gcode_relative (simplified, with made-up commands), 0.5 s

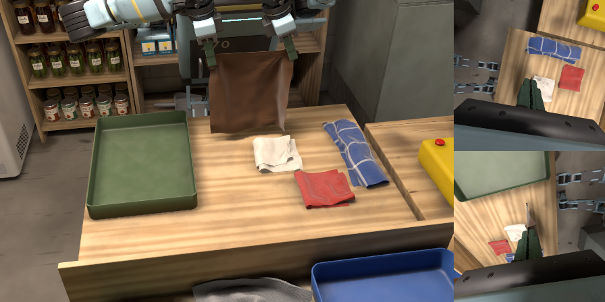R 435 -96 260, 1 16 -99, -100 0 -1, 2. L 438 113 261, -1 34 -94, 100 0 -1, 2. Base. Camera 1527 -199 832, -78 10 -62, 14 99 -1

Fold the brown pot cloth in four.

T1 G91 G1 X0.0 Y0.0 Z0.0 A0.0 B0.0 C0.0 S3.0
T2 G91 G1 X0.0 Y0.0 Z0.0 A0.0 B0.0 C0.0 S0.1
